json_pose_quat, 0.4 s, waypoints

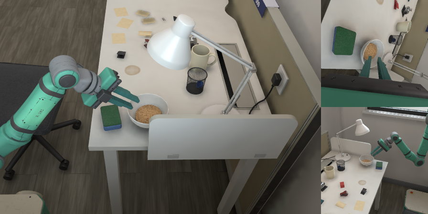R 554 179 121, 67 24 -70, 66 24 71, 23. Camera 569 -533 895, 8 66 -74, 100 -5 6
{"arm": {"position": [0.554, 0.179, 0.121], "rotation": [0.221, 0.529, 0.756, 0.314], "gripper": 0.023}}

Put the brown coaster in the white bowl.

{"arm": {"position": [0.554, 0.179, 0.142], "rotation": [0.221, 0.530, 0.756, 0.314], "gripper": 0.060}}
